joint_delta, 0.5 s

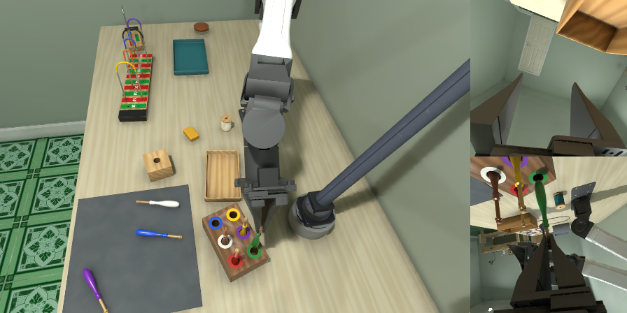R joints 71 -14 123 21 79 -8, 156 55 149, 7 77 -63, -100 10 1, 7. L joints -9 -48 164 -11 75 5, 352 298 126, 96 -11 -24, 8 99 -14, 75. Camera 270 249 634, -16 -58 -80, -98 19 6

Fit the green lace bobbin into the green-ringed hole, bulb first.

R495518507473494496493
